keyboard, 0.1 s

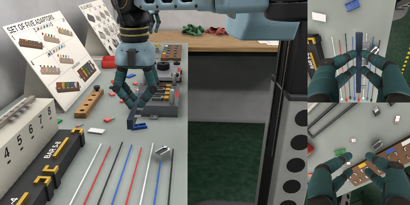R -21 262 1593, 0 100 -1, 61 1 79, 24, tips 19 -20 131, 19 20 132, -19 20 131, -19 -20 131. L -42 256 628, 0 100 0, 99 0 -11, 5, tips 19 11 130, 19 -10 130, -19 -10 130, -19 11 130. Base. Camera 392, -1 39 92, 100 2 0

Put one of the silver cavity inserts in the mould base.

R> d5 f2 w7 e9 x1 L> x5
